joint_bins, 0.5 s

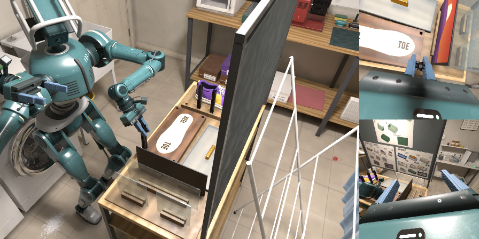R joints 45 69 31 141 -96 86 17, 331 -297 493, 96 27 -8, 28 -90 34, 110. L joints 88 10 -86 104 -125 95 91, 476 -38 164, 57 0 -82, 0 -100 1, 18. Torso joints 386. Base. Camera 961 -726 1028, -31 66 -69, 89 45 2

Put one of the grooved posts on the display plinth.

128 128 128 128 128 128 128 255 125 128 126 128 125 126 129 1 128 128 128 128
